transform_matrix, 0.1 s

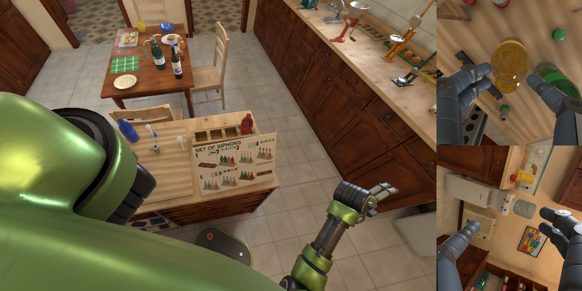R 514 -435 300, 64 -73 -24, 42 7 90, 80, tips 0 -49 146, 12 48 147, -12 48 147. L 171 781 193, -6 0 -100, 100 -4 -6, 47, tips 0 32 145, 12 -31 146, -12 -32 147. Base. Camera 94 33 934, 47 24 -85, 45 -89 0
right matrix: 0.641 0.420 0.643 0.514 0.683 0.071 -0.727 -0.435 -0.351 0.905 -0.241 0.300; gripper: 0.080; thumb: 0.000 -0.049 0.146; index: 0.012 0.048 0.147; middle: -0.012 0.048 0.147
left matrix: 0.037 0.997 -0.062 0.171 0.999 -0.037 0.000 0.781 -0.002 -0.062 -0.998 0.193; gripper: 0.047; thumb: 0.000 0.032 0.145; index: 0.012 -0.031 0.146; middle: -0.012 -0.032 0.147
base: 0.000 0.000 0.000

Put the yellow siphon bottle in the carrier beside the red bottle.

right thumb: 0.000 -0.048 0.146; index: 0.012 0.049 0.147; middle: -0.012 0.049 0.147
left gripper: 0.039; thumb: 0.000 0.028 0.145; index: 0.012 -0.027 0.146; middle: -0.012 -0.027 0.147
